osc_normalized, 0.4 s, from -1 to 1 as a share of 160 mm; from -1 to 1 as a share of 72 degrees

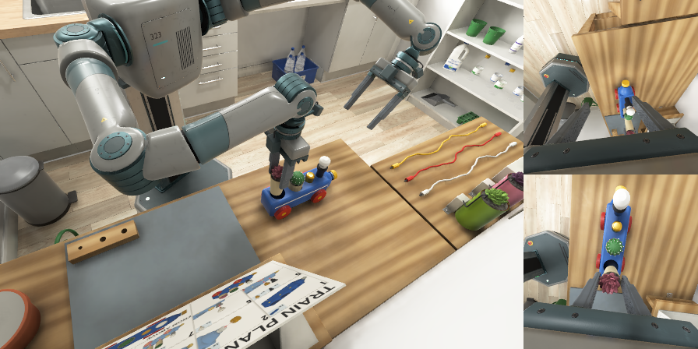R 636 -104 946, 0 -1 -100, 91 -42 0, 48. L 710 235 1001, -22 -51 -83, 92 -40 0, 99. Base. Camera 844 -518 1506, -34 54 -77, 79 60 7

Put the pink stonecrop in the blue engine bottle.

[0.004, -0.001, -0.018, -0.001, -0.001, 0.006, 0.34, 0.000, 0.000, 0.000, 0.000, 0.000, 0.000, -0.55, 0.000, 0.000, 0.000]
